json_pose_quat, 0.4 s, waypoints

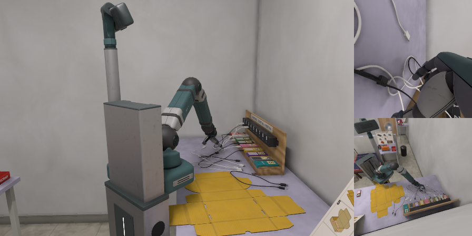R 721 205 60, 58 -33 -74, 49 87 0, 49, tips 16 3 124, 15 90 125, 7 43 74. Base. Camera -574 -739 580, 68 71 -20, 72 -70 -3
{"arm": {"position": [0.721, 0.205, 0.060], "rotation": [0.346, 0.239, 0.903, -0.091], "gripper": 0.049, "thumb": [0.016, 0.003, 0.124], "index": [0.015, 0.090, 0.125], "middle": [0.007, 0.043, 0.074]}, "base": [0.000, 0.000, 0.000]}

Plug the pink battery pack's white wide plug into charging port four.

{"arm": {"position": [0.711, 0.200, 0.058], "rotation": [0.342, 0.234, 0.905, -0.100], "index": [0.016, 0.090, 0.125], "middle": [0.007, 0.044, 0.074]}}
